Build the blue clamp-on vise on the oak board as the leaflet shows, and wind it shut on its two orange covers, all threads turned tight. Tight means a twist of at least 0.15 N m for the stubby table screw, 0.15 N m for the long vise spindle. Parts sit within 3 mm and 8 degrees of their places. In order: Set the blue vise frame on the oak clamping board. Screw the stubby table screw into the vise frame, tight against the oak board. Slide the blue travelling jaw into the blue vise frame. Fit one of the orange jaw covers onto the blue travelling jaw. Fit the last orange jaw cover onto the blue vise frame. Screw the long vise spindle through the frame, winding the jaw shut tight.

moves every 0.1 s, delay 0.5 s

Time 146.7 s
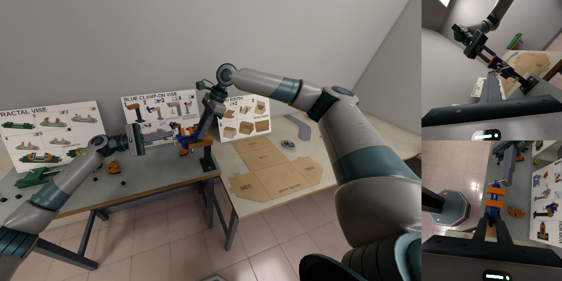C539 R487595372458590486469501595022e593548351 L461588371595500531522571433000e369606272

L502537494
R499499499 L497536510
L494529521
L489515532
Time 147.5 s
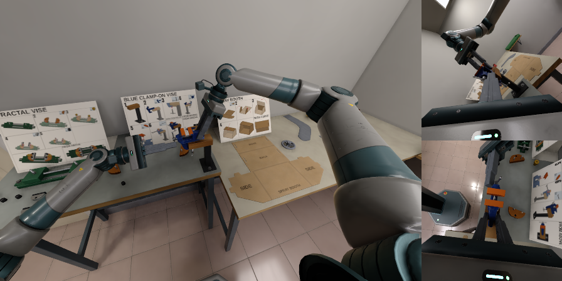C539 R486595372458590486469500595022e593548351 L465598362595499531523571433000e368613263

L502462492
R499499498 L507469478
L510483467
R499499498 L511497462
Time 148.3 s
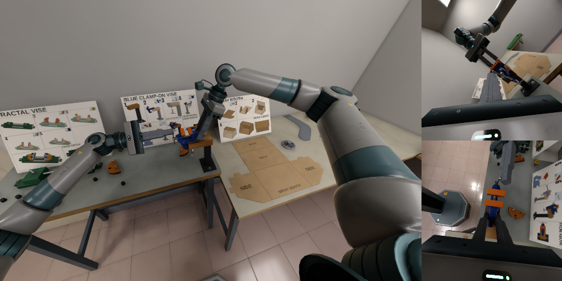C539 R486595372458590486468500595022e593548351 L463585367595500531522571433000e367605270

R500499499 L494531518
R500499498 L491521528
L489503534
R499499499 L489490533e510486528
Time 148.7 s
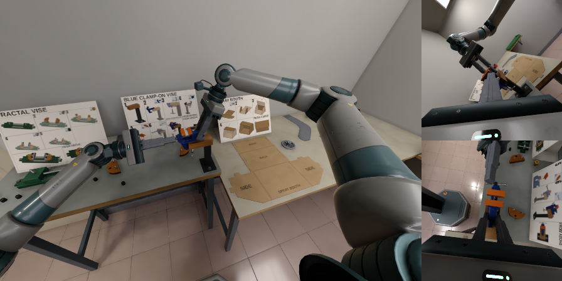C539 R486595372458590486469500595022e592548351 L466591359595500532523571433000e365610263

L492475525
L496464513
L501462496
R499499498 L503464486
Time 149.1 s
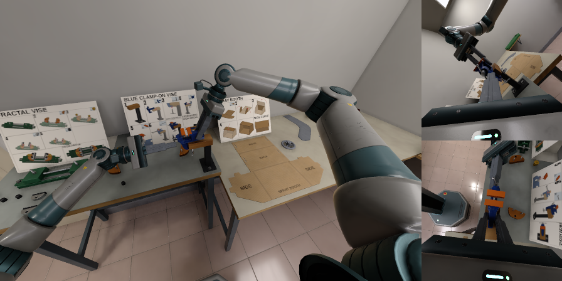C539 R485595372458590486469500595022e592548352 L463599367595499531522571433000e371614267

L509477471
L511490463
R499499498 L511507464
L510518469
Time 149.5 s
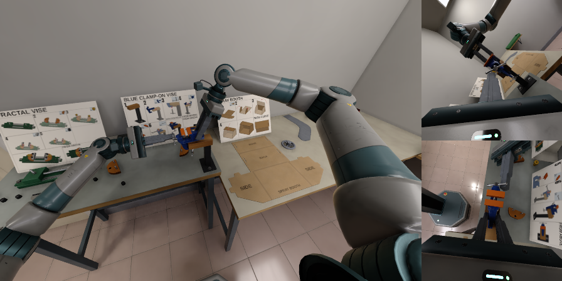C539 R485595372458590486469500595022e592548352 L461590372595500531522571433000e370607272

L506529482
L503533493
R500499499 L500526501e507512498
L501520499e505507500
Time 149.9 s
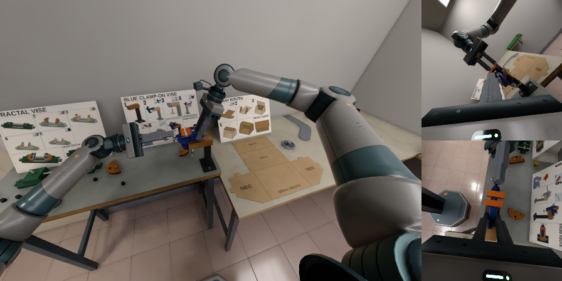C539 R485595372458590485468501595022e592548351 L464586363595500532522571433000e365606266

L499508500
hold
L500501500
hold
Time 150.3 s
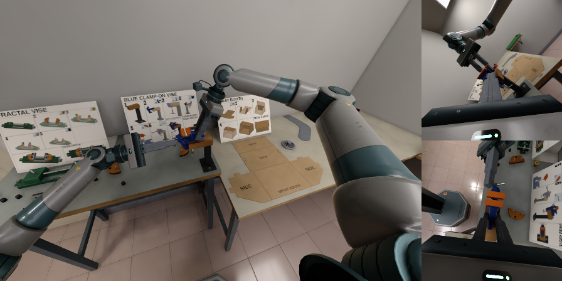C539 R484595372458590486468500595022e592548352 L466595359595499532523571433000e367612262

hold
L499503505
L497507511
R500499498 L493507521
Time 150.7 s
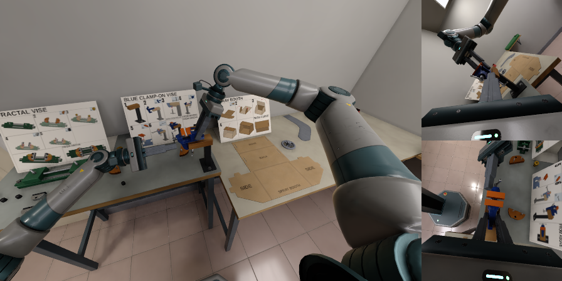C539 R484595372458590486469500595022e592548352 L465597359595499531522571433000e367613262

L491503529
R499499498 L489495532
L489486531499498501500
L494470519
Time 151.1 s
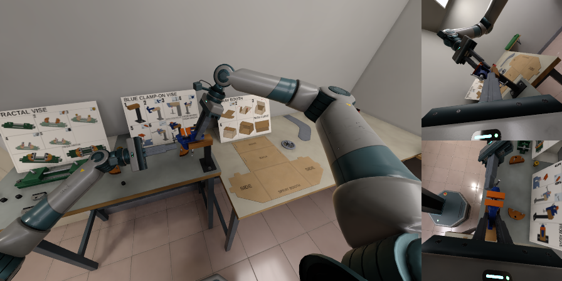C539 R484595372458590486469500595022e592548352 L465598361595499531522571433000e368613263

L498462506
R499498498 L502463491
L506469479
L510481469
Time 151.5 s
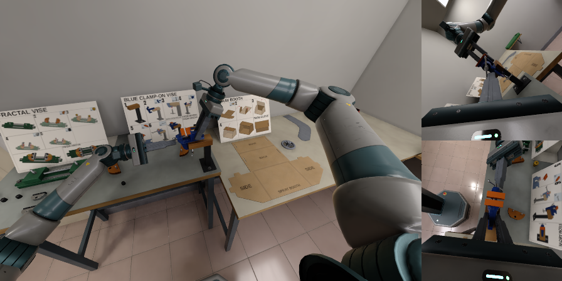C539 R484595372458590486469500595022e591548352 L462598370595499531522571433000e372612269

L511494464
R499499498 L511509466e491507480
L509518470
L505531483
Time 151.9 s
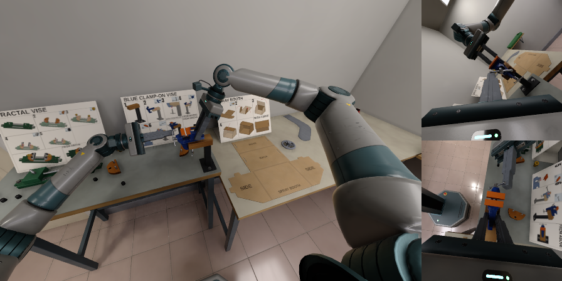C539 R484595371458590486468501595022e591548352 L462586370595500532523571433000e368606271

L501536496
R500499499 L497533512
R500499499 L494529520
L490513530
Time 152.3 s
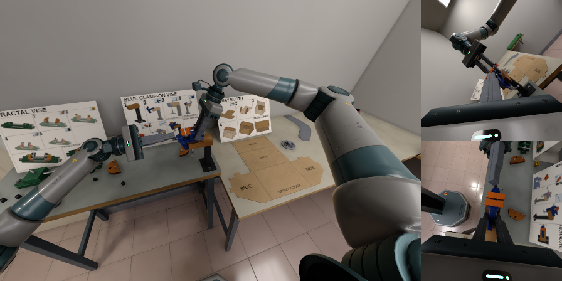C539 R484595371458590486468500595022e591548352 L465587360594500533523571434000e364607264

R499499498 L489498534
L490487531
L493472523
L497464509
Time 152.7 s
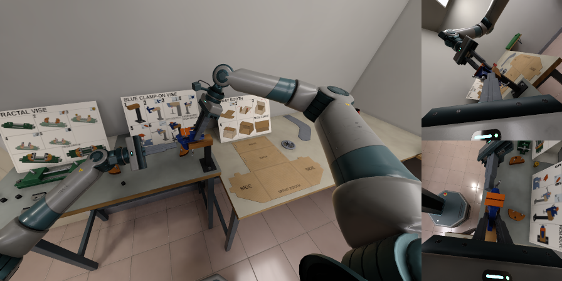C539 R484595371458590486469500595022e591548352 L465598362595499532523571433000e368613263

L501462496
R499499498 L505468483
L509477471500500500500e484490488
L511492464e485498482
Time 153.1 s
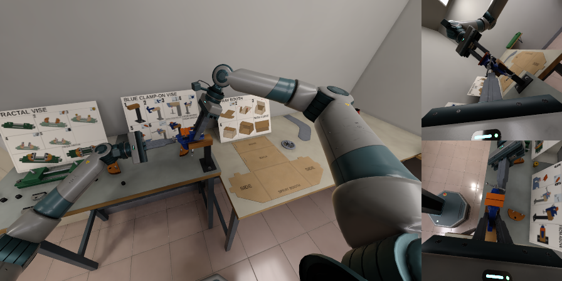C539 R483595371458590486469501595022e591548352 L462595371595499531522571433000e372611270

R499498498 L511505464
L509517470
R499498498 L507530480
L502535495
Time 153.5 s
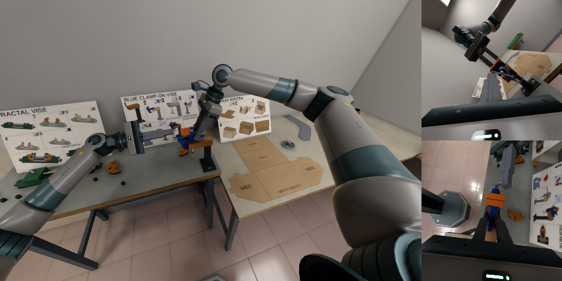C539 R483595371458590486468501595022e590548352 L463585368595500532523571433000e367606270

R499499499 L498534508
L494528518
R499499498 L490516528
L490502529
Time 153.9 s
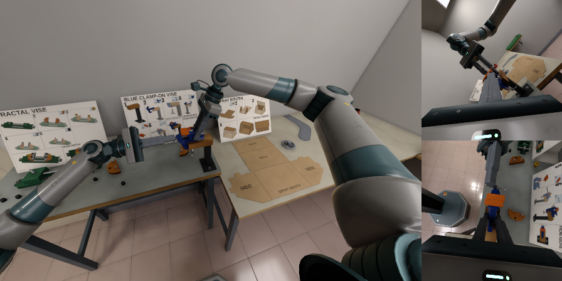C539 R483595371458590486469500595022e590548352 L466589359595500532523571433000e364608263

L491496525
R498499498 L493488519
L495483513
L497482508
